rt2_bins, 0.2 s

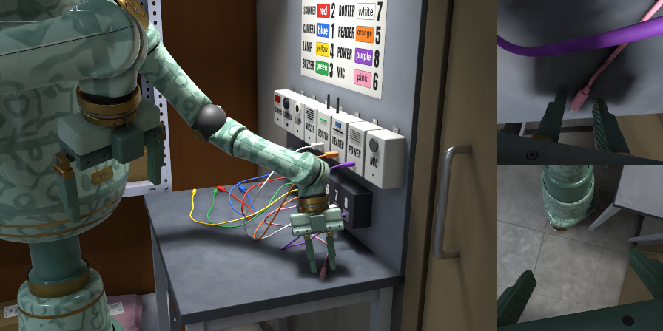R 358 -232 1165, -24 26 -93, 39 91 16, 110. L 508 259 841, 26 -28 -92, 90 41 12, 32. Base. Camera 766 -740 1394, -38 88 -30, 92 39 -2

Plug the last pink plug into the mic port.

0 128 128 128 128 128 128 0 128 128 126 128 128 128 182 128 128 128
